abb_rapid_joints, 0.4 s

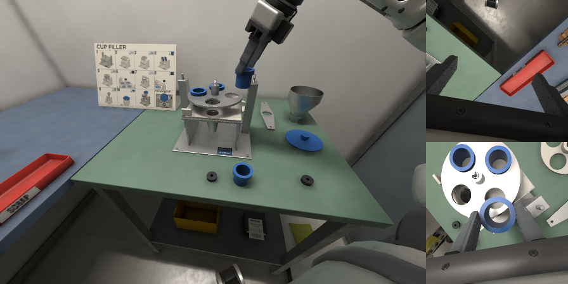R joints 126 58 -94 94 -70 91 6, 472 -265 254, 35 23 -91, 55 -84 0, 49. L joints -14 143 63 94 -32 111 -127, 287 184 357, 0 0 -100, 0 100 0, 110. Torso joints 308. Base. Head -22 40. Camera 119 -31 341, 71 -28 -64, -37 -93 0
T_ROB_R: MoveAbsJ [126.3,58.2,-93.7,94.0,-70.4,90.6,6.4], vmax, fine, tool0;
T_ROB_R: g_MoveTo 49.3;
T_ROB_L: MoveAbsJ [-14.4,142.7,62.7,94.2,-31.6,110.5,-126.9], vmax, fine, tool0;
T_ROB_L: g_MoveTo 110.0;
Set_torso [307.9];
Set_base [0.0,0.0,0.0];
Set_head [-21.7,40.0];

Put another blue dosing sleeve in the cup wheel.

T_ROB_R: MoveAbsJ [122.3,55.3,-94.3,93.7,-72.5,85.9,6.3], vmax, fine, tool0;
T_ROB_R: g_MoveTo 41.3;
T_ROB_L: MoveAbsJ [-14.4,142.5,62.6,94.2,-31.7,110.5,-127.0], vmax, fine, tool0;
